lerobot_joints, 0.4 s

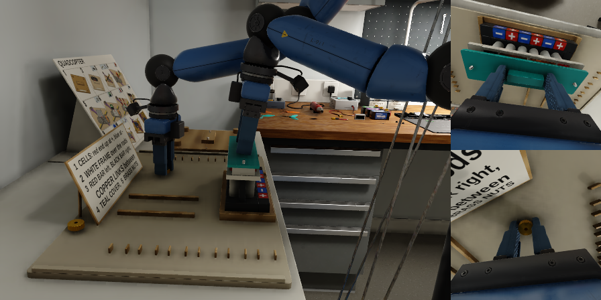R joints -12 31 48 0 -78 -153, 590 -109 26, 0 0 -100, -26 -96 0, 24. L joints -36 2 106 -5 -102 35, 407 0 125, 14 0 -99, 0 100 0, 68. Torso joints 828. Base. Camera 430 685 312, 2 -96 -29, -100 -3 3
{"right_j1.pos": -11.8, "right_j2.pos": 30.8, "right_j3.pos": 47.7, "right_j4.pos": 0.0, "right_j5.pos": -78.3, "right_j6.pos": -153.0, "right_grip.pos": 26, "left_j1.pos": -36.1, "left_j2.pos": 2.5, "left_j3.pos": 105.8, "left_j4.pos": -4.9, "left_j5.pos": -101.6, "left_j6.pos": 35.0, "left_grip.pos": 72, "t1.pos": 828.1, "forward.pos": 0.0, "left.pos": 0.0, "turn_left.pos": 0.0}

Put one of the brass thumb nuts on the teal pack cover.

{"right_j1.pos": -12.4, "right_j2.pos": 25.7, "right_j3.pos": 60.4, "right_j4.pos": 0.0, "right_j5.pos": -85.9, "right_j6.pos": -154.8, "right_grip.pos": 0, "left_j1.pos": -35.9, "left_j2.pos": 2.8, "left_j3.pos": 107.8, "left_j4.pos": -4.8, "left_j5.pos": -103.7, "left_j6.pos": 34.7, "left_grip.pos": 72, "t1.pos": 828.1, "forward.pos": 0.0, "left.pos": 0.0, "turn_left.pos": 0.0}
